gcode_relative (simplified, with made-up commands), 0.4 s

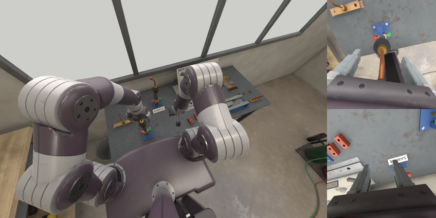R 327 -226 1018, 29 -4 -96, 14 99 0, 51. L 314 3 1115, 0 1 -100, -41 -91 -1, 94. Base. Camera 4 -25 1725, 47 -18 -86, -36 -93 0

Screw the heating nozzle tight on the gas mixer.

T2 G91 G1 X3.5 Y-2.0 Z0.6 A0.1 B0.1 C19.6 S94.0
